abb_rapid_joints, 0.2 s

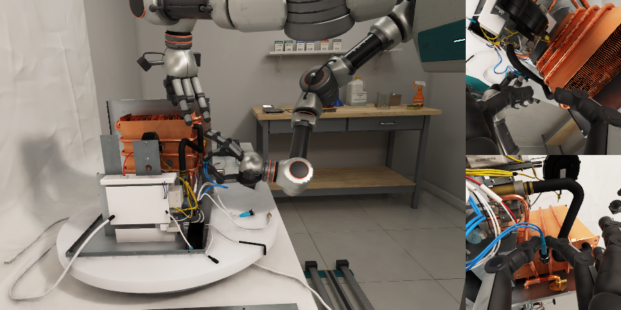R joints 56 -2 -130 56 -31 -86 143, 670 33 248, 99 3 13, -13 -6 99, 0, tips 0 -11 144, 23 79 145, 0 7 147, -23 79 145. L joints 76 13 -63 49 -108 83 -16, 732 61 395, 16 -25 -96, 66 -69 29, 24, tips 0 22 129, 23 -102 129, 0 -20 131, -23 -103 129. Torso joints 892. Base. Camera 475 794 475, 16 -95 -26, -99 -16 -3
T_ROB_R: MoveAbsJ [56.0,-1.8,-129.8,55.7,-30.8,-85.8,142.7], vmax, fine, tool0;
T_ROB_R: g_MoveTo 0.4;
T_ROB_R: Set_thumb [0.0,-10.6,144.4];
T_ROB_R: Set_index [23.0,78.6,144.8];
T_ROB_R: Set_middle [0.0,7.4,146.6];
T_ROB_R: Set_ring [-23.0,78.6,144.8];
T_ROB_L: MoveAbsJ [76.2,12.8,-63.0,48.5,-108.4,83.0,-16.2], vmax, fine, tool0;
T_ROB_L: g_MoveTo 24.1;
T_ROB_L: Set_thumb [0.0,21.9,128.8];
T_ROB_L: Set_index [23.0,-102.4,129.4];
T_ROB_L: Set_middle [0.0,-19.9,130.9];
T_ROB_L: Set_ring [-23.0,-102.5,129.3];
Set_torso [892.4];
Set_base [0.0,0.0,0.0];

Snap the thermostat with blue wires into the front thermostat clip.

T_ROB_R: MoveAbsJ [56.1,-2.0,-129.7,55.5,-30.7,-85.5,142.7], vmax, fine, tool0;
T_ROB_R: g_MoveTo 0.0;
T_ROB_R: Set_thumb [0.0,5.4,136.4];
T_ROB_R: Set_index [23.0,77.6,144.8];
T_ROB_R: Set_middle [0.0,-18.5,131.6];
T_ROB_R: Set_ring [-23.0,77.6,144.8];
T_ROB_L: g_MoveTo 24.3;
T_ROB_L: Set_thumb [0.0,22.1,128.8];
T_ROB_L: Set_index [23.0,-102.9,129.2];
T_ROB_L: Set_middle [0.0,-19.8,130.7];
T_ROB_L: Set_ring [-23.0,-102.5,129.4];
Set_base [0.0,-0.2,0.0];
